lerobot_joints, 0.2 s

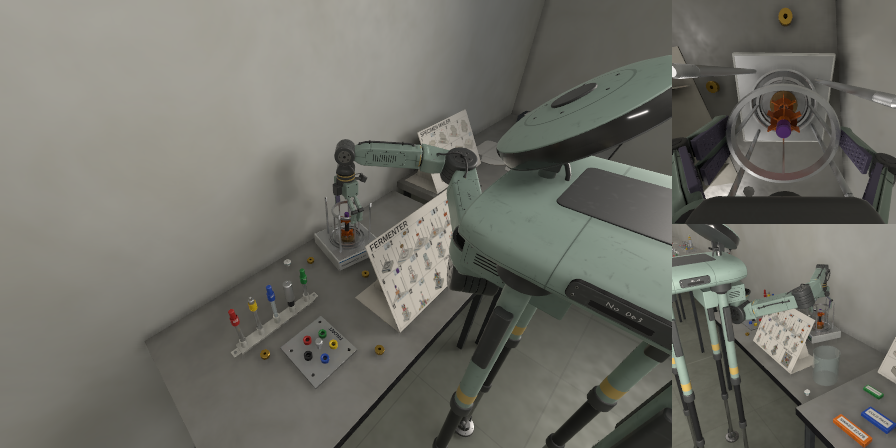R joints 56 107 -84 97 108 -94 -36, 735 -45 171, 0 0 -100, 98 -20 0, 120. Torso joints 615. Base. Camera 31 601 862, 61 -51 -61, -67 -74 -4
{"j1.pos": 55.7, "j2.pos": 107.1, "j3.pos": -84.0, "j4.pos": 96.9, "j5.pos": 107.8, "j6.pos": -93.6, "j7.pos": -36.1, "grip.pos": 100, "t1.pos": 614.8, "forward.pos": 0.0, "left.pos": 0.0, "turn_left.pos": 0.0}

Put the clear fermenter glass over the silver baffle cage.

{"j1.pos": 55.6, "j2.pos": 107.9, "j3.pos": -82.9, "j4.pos": 96.1, "j5.pos": 108.6, "j6.pos": -94.8, "j7.pos": -36.3, "grip.pos": 100, "t1.pos": 614.9, "forward.pos": 0.0, "left.pos": 0.0, "turn_left.pos": 0.0}
